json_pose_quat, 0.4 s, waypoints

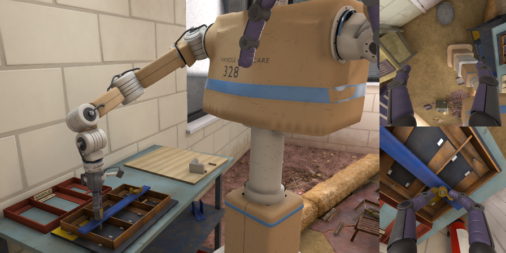R 420 -315 912, 0 0 -100, 44 90 0, 24, tips 0 -21 146, 0 19 147. L 425 330 1387, 0 0 -100, 0 -100 0, 126, tips 0 75 146, 0 -74 147. Base. Camera 703 485 1391, -61 -75 -25, -77 64 -1
{"right": {"position": [0.420, -0.315, 0.912], "rotation": [0.001, -0.224, -0.975, 0.001], "gripper": 0.024, "thumb": [0.000, -0.021, 0.146], "index": [0.000, 0.019, 0.147]}, "left": {"position": [0.425, 0.330, 1.387], "rotation": [0.001, -1.000, 0.000, 0.000], "gripper": 0.126, "thumb": [0.000, 0.075, 0.146], "index": [0.000, -0.074, 0.147]}, "base": [0.000, 0.000, 0.000]}

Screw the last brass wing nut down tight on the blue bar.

{"right": {"rotation": [0.002, -0.263, -0.965, 0.000], "gripper": 0.021, "thumb": [0.000, -0.019, 0.145], "index": [0.000, 0.019, 0.146]}, "left": {"position": [0.425, 0.330, 1.388]}}
